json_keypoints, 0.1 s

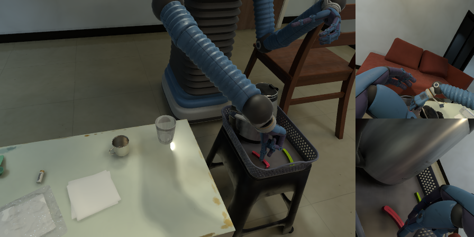R 976 -89 86, 25 0 -97, -29 95 -7, 12, tips 17 20 145, 15 57 141, 6 37 69, -9 36 58. L 711 131 411, 12 -93 -34, -99 -10 -9, 116, tips 15 27 139, 23 -111 142, 6 -111 142, -11 -111 137. Camera 1429 -559 742, -72 22 -66, 26 97 4
{"right": {"points": [945.2, -89.8, 201.8, 980.2, -104.6, 86.9, 970.8, -74.1, 84.5], "thumb": [17.1, 20.2, 145.3], "index": [14.9, 57.4, 140.9], "middle": [6.2, 37.1, 69.1], "ring": [-8.8, 36.0, 58.3]}, "left": {"points": [696.2, 242.7, 451.8, 643.0, 124.1, 405.6, 778.0, 137.1, 417.4], "thumb": [15.1, 26.8, 138.8], "index": [23.1, -110.9, 142.2], "middle": [6.0, -110.8, 142.1], "ring": [-10.5, -111.5, 137.5]}}

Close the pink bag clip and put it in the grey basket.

{"right": {"points": [945.7, -90.0, 254.2, 982.3, -110.7, 139.6, 969.3, -68.2, 136.4], "thumb": [15.1, 10.9, 144.3], "index": [14.9, 69.9, 141.9], "middle": [6.2, 35.4, 76.2], "ring": [-8.8, 33.8, 65.1]}, "left": {"points": [695.7, 243.0, 451.7, 642.6, 124.3, 405.4, 777.6, 137.4, 417.3]}}
